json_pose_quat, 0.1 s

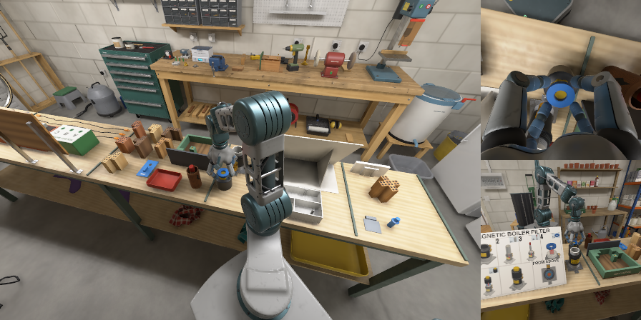R 501 -123 93, 0 0 -100, 99 13 0, 58, tips 0 -39 157, 38 0 158, 0 39 157, -39 0 157. Base. Camera 7 117 713, 59 -40 -71, -56 -83 0
{"arm": {"position": [0.501, -0.123, 0.093], "rotation": [0.002, 0.661, 0.751, 0.000], "gripper": 0.058, "thumb": [0.000, -0.039, 0.157], "index": [0.038, 0.000, 0.158], "middle": [0.000, 0.039, 0.157], "ring": [-0.039, 0.000, 0.157]}, "base": [0.000, 0.000, 0.000]}

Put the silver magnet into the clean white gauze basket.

{"arm": {"gripper": 0.067, "thumb": [0.000, -0.043, 0.157], "index": [0.043, 0.000, 0.158], "middle": [0.000, 0.043, 0.157], "ring": [-0.043, 0.000, 0.157]}}
